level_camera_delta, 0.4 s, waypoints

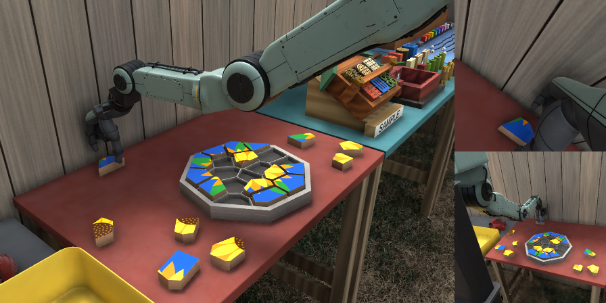R -331 551 1041, 0 100 0, -77 1 64, 55, tips 19 5 149, 19 107 150, 8 53 90, -13 49 79. Base. Camera 606, 0 47 88, 100 0 0

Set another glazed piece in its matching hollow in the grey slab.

R501501501500500500499t500500500i500500500m500500500r500500499 B500500500
